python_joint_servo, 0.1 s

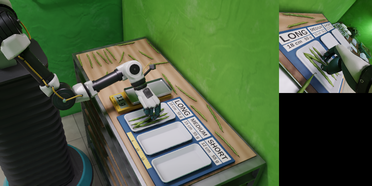R joints 19 19 84 -18 -91 71, 470 -458 49, 0 0 -100, 22 -98 0, 17, tips 15 31 124, 24 62 126, 6 63 125, -10 40 66, -21 39 59. Torso joints 428. Base. Camera -47 -1241 966, 38 66 -65, 86 -50 0
arm.servo_j([0.327, 0.325, 1.460, -0.307, -1.590, 1.235])
arm.gripper.move(0.017)
arm.move_thumb(0.015, 0.031, 0.124)
arm.move_index(0.024, 0.062, 0.126)
arm.move_middle(0.006, 0.063, 0.125)
arm.move_ring(-0.010, 0.040, 0.066)
arm.move_little(-0.021, 0.039, 0.059)
torso.move(0.428)
base.move(0.000, 0.000, 0.000)

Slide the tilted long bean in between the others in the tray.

arm.servo_j([0.323, 0.320, 1.442, -0.311, -1.569, 1.244])
arm.move_thumb(0.015, 0.030, 0.124)
arm.move_index(0.024, 0.063, 0.125)
arm.move_middle(0.006, 0.062, 0.125)
arm.move_little(-0.022, 0.039, 0.059)
